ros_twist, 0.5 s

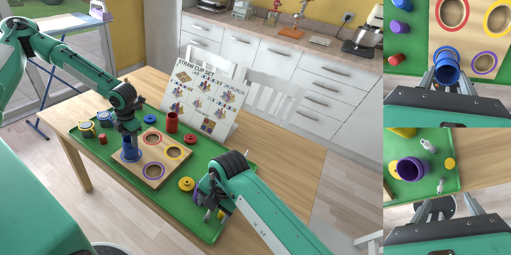R 429 -258 139, 0 0 -100, -3 -100 0, 76. L 468 157 120, 0 0 -100, -3 -100 0, 53. Base. Camera 131 -329 721, 63 39 -67, 60 -80 10

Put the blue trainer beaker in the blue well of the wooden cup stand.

right_twist: {linear: {x: 0.000, y: 0.000, z: 0.000}, angular: {x: 0.00, y: 0.00, z: 0.00}}
right_gripper: {position: 0.076}
left_twist: {linear: {x: 0.001, y: -0.001, z: -0.031}, angular: {x: 0.00, y: 0.00, z: 0.00}}
left_gripper: {position: 0.038}
cmd_vel: {linear: {x: 0.000, y: 0.000}, angular: {z: 0.000}}
